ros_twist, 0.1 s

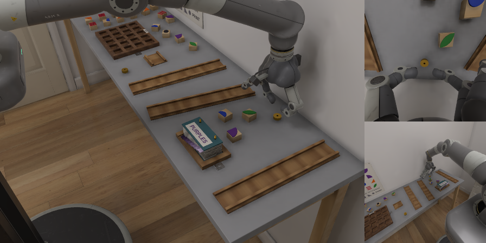R 816 -166 51, 7 1 -100, -12 99 0, 32, tips 0 -29 158, 30 125 157, 0 26 160, -30 124 158. Camera 297 -844 723, 23 72 -66, 93 -36 -7

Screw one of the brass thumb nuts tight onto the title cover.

twist: {linear: {x: 0.002, y: 0.002, z: -0.005}, angular: {x: 0.00, y: 0.00, z: 0.00}}
gripper: {position: 0.033}
thumb: {thumb_x: 0.000, thumb_y: 0.000, thumb_z: 0.000}
index: {index_x: 0.000, index_y: 0.000, index_z: 0.000}
middle: {middle_x: 0.000, middle_y: 0.000, middle_z: 0.000}
ring: {ring_x: 0.000, ring_y: 0.000, ring_z: 0.000}
